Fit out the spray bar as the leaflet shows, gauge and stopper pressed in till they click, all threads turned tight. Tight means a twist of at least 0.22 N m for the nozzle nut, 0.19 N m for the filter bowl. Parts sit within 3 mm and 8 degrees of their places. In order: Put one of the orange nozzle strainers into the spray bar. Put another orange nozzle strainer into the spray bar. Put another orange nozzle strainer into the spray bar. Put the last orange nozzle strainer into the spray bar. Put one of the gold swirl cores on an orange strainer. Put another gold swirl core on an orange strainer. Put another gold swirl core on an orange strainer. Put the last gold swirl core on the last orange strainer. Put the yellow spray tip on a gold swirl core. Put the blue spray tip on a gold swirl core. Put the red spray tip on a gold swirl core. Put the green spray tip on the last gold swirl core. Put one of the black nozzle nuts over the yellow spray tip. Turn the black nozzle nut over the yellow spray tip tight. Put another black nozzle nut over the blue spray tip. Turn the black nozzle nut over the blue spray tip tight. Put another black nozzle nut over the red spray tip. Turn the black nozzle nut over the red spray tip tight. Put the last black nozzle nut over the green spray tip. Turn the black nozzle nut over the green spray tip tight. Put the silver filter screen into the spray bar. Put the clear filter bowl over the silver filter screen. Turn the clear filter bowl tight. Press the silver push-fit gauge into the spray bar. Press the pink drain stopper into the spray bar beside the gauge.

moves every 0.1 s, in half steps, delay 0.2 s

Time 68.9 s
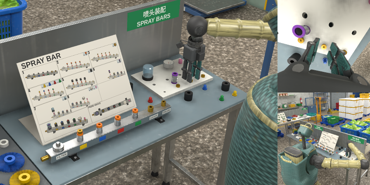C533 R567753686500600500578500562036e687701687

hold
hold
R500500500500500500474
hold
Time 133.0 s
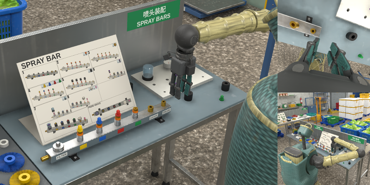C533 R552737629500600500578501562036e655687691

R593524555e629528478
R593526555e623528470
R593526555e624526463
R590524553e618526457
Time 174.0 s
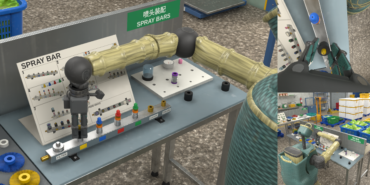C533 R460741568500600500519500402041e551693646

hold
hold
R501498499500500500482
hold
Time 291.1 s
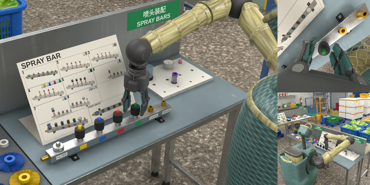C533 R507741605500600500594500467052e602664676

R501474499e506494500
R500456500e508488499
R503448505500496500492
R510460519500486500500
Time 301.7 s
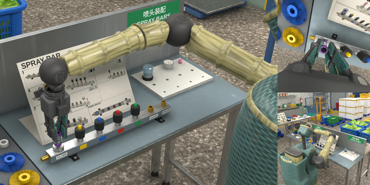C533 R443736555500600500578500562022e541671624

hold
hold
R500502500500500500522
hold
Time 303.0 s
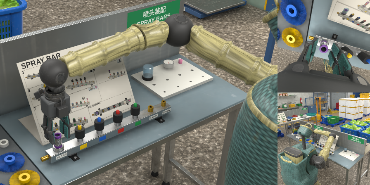C533 R443736555500600500578500562044e541671624

R550466552e545478558
R567480572500498500500e557490580
R574494582500496500500e568492587
R574502582e570496584
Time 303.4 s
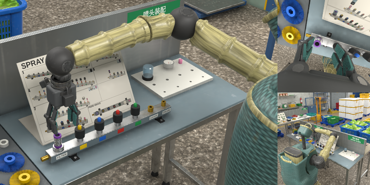C533 R449728561499600500578500563066e547666631

R576504580500498497500e573500581
R576506580500498497500e574504576
R576508583500496497500e578504575
R576508583e584504571
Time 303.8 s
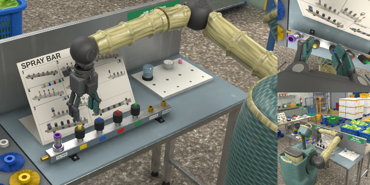C533 R465728578499600500576501565066e562665649

R574506582501496499500e583506566
R576508580e586510563
R577508582500498497500e589512560
R577508582500496497500e593510555
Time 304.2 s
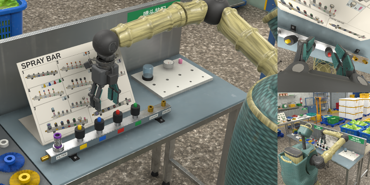C533 R481729596499600500575500567066e580666665

R574506582e597508551
R574506582500498500500e596512545
R570506584500496500500e595516541
R568506587500496497500e593516537
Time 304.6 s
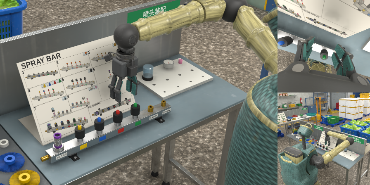C533 R498730613499600500573500568066e600668677

R564506591500498497500e588516530
R559506593501498499500e587518526
R553506597501496499500e582520522
R546506599e576518517
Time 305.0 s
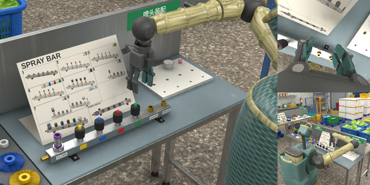C533 R513732632499600500571501570066e621672685

R537506603500498500500e569518513
R532504603500496500500e556518509
R526504606501496499500e547514507
R521506606e543514506
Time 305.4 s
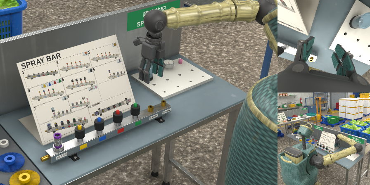C533 R523733653499600500570501572066e638676689

R516506608503498500500e536516505
R516506608503496500500e529516504
R516504602
R514504593500498500500
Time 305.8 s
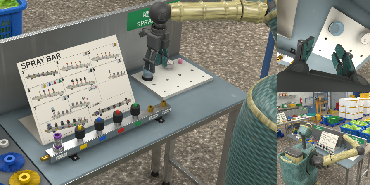C533 R528735676500600500568500573066e647680690

R510502573
R507502549e504506501
R502500525503498500500e501508501
R501500511
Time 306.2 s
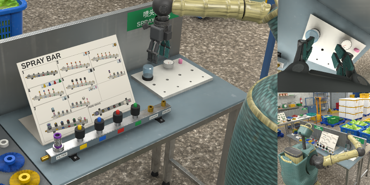C533 R531736697500600499567501575066e651681690

hold
hold
hold
hold
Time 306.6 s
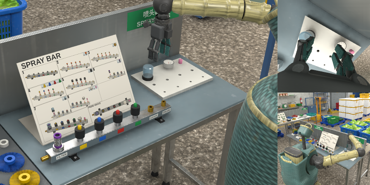C533 R532736701500600500566500575066e652682691

hold
hold
R498498496
hold
R499498499
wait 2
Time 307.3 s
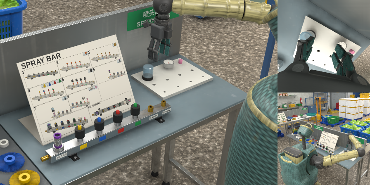C533 R532736700500600500566500575066e651682691

R491500489
R480498480
R465498464
R455498455e456498498
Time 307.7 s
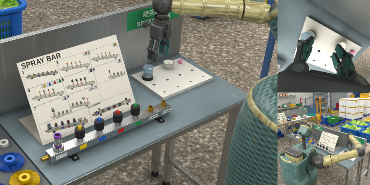C533 R530736699500600500566500575066e651682691

R456500456
R467502468
R482500481
R492498491
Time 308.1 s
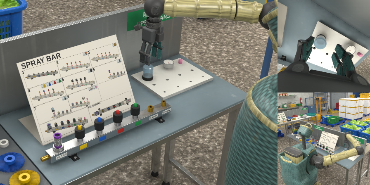C533 R522736691500600500566500575066e643681690

hold
hold
hold
R500508500
R500518500
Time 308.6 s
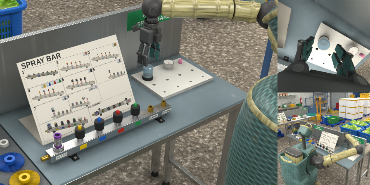C533 R520736689500600500566500575066e640680690

R500532500
R500540500e497518503
R500544500e499524504
R500542500e499524504
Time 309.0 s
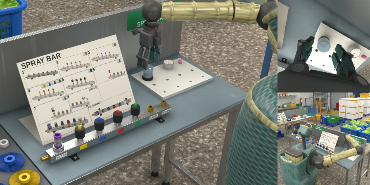C533 R520741689500600500566500575066e640681690

R499534499
R499528499
R499516499
R500506500500500500473
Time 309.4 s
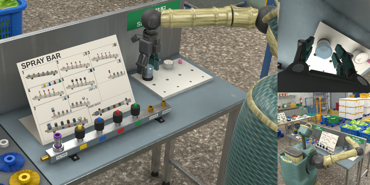C533 R520749689500600500566500575066e640686691

hold
R501500499
hold
hold
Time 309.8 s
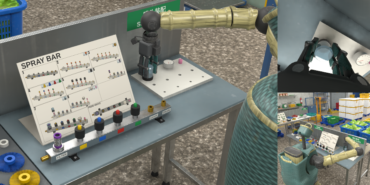C533 R520751689500600500566500575043e640686691

R499496499500500500494
R500488497
R502472489500496500500
R506458476500488500500
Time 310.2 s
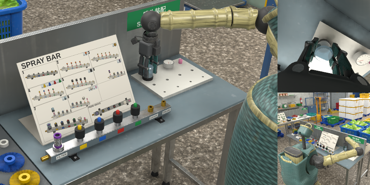C533 R520750689500600500566500575043e640686691

R511454446500470500500e510486498
R516458418500452500500e507490498
R519466400499446499500e507488498
R518472393499444499500e497486497
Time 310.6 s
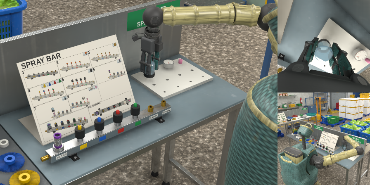C533 R522742681499600500553500585043e642683690

R506478391500440497500e484486497
R493480390500436497500e464488495
R476480391499436499500e446488492
R464480393499440499500e434488490
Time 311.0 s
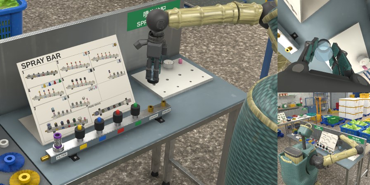C533 R524736658500600501513499599043e641680690

R453478399500444500500e423486485
R443480404500446500500e414484480
R436480409499448499500e405488475
R432482411499448499500e403492470
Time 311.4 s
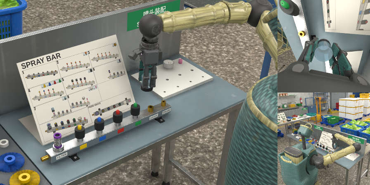C533 R516732636500600501469499595043e627677688

R431482412499448501500e404492466
R432480413500446503500e406494462
R434480412500444500500e407494457
R432482413500446500500e408494453
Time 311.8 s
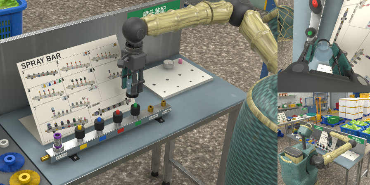C533 R502728617500600500435500576043e606675681

R430480414499446501500e409494449
R431480412499444501500e412498446
R432482413501444501500e413502441
R432482413501446501500e415498436
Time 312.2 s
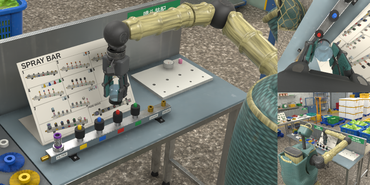C533 R487723599501600500410501543043e586673671

R432482413499446501500e418498433
R431480412499444501500e422496428
R431482415500444500500e423500424
R431482415501446501500e427498419
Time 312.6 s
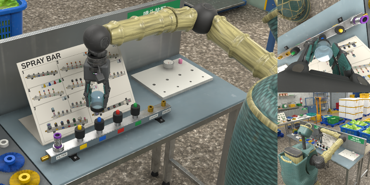C533 R472719580501600500400501503043e567673657

R432484413500448503500e431500418
R432490413500448503500e435504416
R437512420500446503500e441514421
R445532432501450501500e451524432
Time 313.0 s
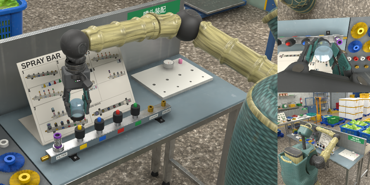C533 R457716562501600500407501463043e551673639

R465540458500468500500
R483538483
R496528496
R500514500
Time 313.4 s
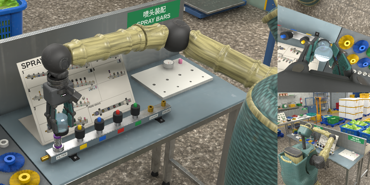C533 R447722550501600500422501437043e540677625

hold
hold
hold
hold
hold
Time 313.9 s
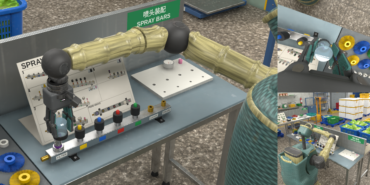C533 R447725549500600500422500438043e539678625

R501500501
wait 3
R496500507
R491502516e502506504
R486506522e500514506
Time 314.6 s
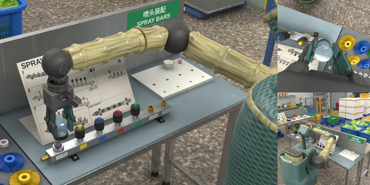C533 R447725550500600500422500438043e539678625

R483510525
R487508518
R495506509
R500512500
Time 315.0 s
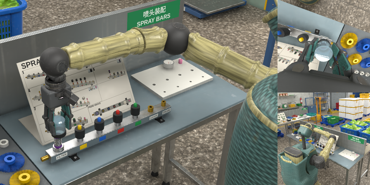C533 R444726554501600500422500438043e539680626

R500522500
R500532500
R500536500e500520506
R500536500e499522504
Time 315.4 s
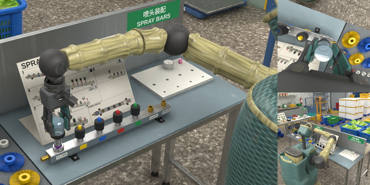C533 R443729555500600500422500438043e539681626

R500536500e499522504
R500532500e499520504
R501526499
R501514499
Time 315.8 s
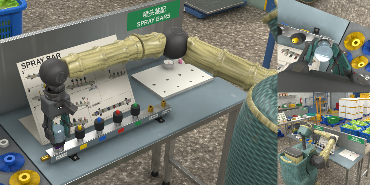C533 R443737555500600500422500438043e539686627

hold
R500506503500500500500
hold
R500506503500504500500
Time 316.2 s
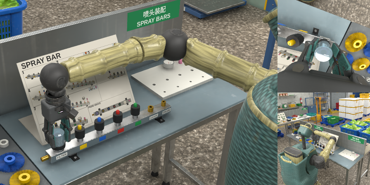C533 R443740555500600500422500438043e539687627

R499506504500528500500
R499504504499556501500e502502504
R499504504499580501500
R499504504499596501500e501492501
R500504503500602500500e501490499
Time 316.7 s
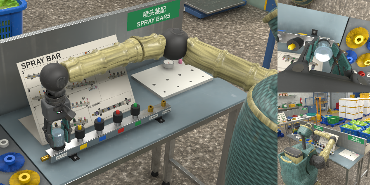C533 R443740555500600500411500455043e539686627

R501504501500604500500e503488500
R503504503500606500500e503490503
R506504502500606500500
R506504505500606500500e504486504
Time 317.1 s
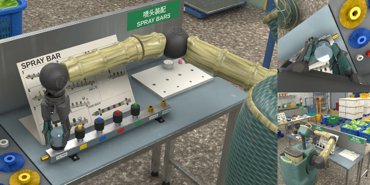C533 R443740555500600500403500525043e539684627

R506504505500606500500e503490503
R505504507501604499500e503484497
R503504505501604499500e501484496
R503504503501606499500
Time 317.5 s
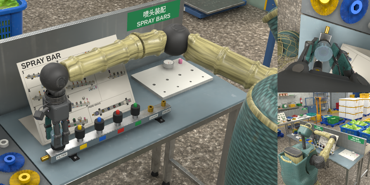C533 R443740555499600499449500586043e540681627

R503504500499606499500e501478493
R504504498499604499500e500486494
R505502497499604499500
R507502498499606499500e504476496
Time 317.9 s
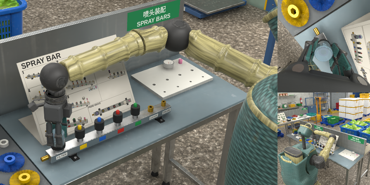C533 R443740555499600500523500597043e540677626

R507502498500604500500e504484498
R507502501499604501500
R506502500499604501500e505476497
R503502500499604499500
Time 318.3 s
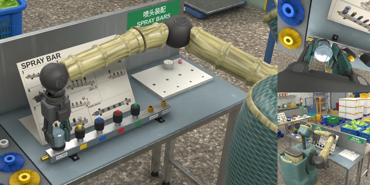C533 R443740555500600500584500554043e541672624

R501502499497600500500e502478491
R501502499500572500500
R501502499500540500500
R501502499500518500500
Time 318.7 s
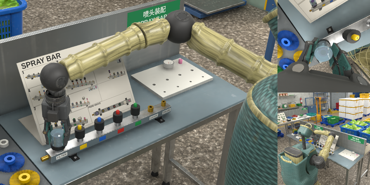C533 R443740555500600500598500481043e542667623

hold
hold
R501502499500500500511
hold
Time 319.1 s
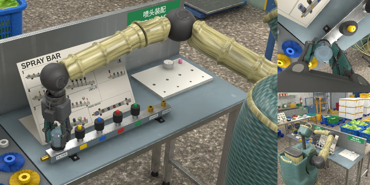C533 R443740555500600500593500463043e542665622

hold
hold
R500498500500496500500
R500498500500472500500e498514506
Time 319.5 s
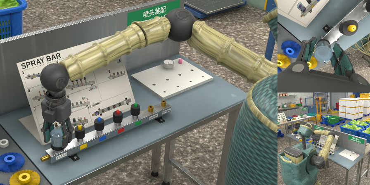C533 R444741555500600500593500463054e542665622

R500500500500446500500
R500500500500420500500e496526510
R500500500500404500500
R500500500501396499500e496526507
